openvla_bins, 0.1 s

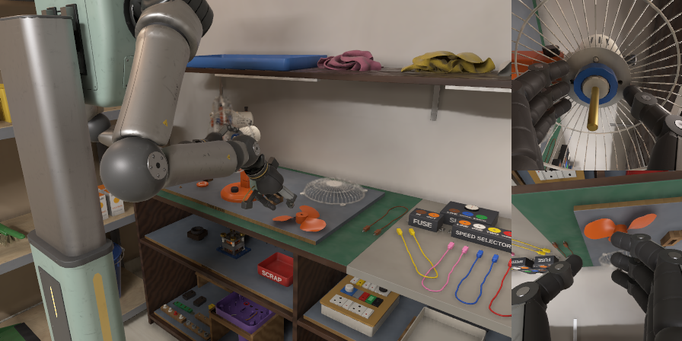R 74 85 1088, 44 56 70, -76 -19 63, 29, tips 0 -24 145, 23 23 147, 0 22 147, -23 23 147. L -77 -111 1447, 64 -22 73, 6 -94 -34, 56, tips 0 38 145, 23 -36 147, 0 -36 146, -23 -35 146. Base. Camera 1369, -2 -95 -31

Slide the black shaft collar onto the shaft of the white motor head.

128 128 128 128 128 128 60 128 128 128 128 128 128 128 128 128 128 128 128 125 128 125 128 128 128 114 128 128 128 128 128 128 128 128 128 128 128 128 128 128 128
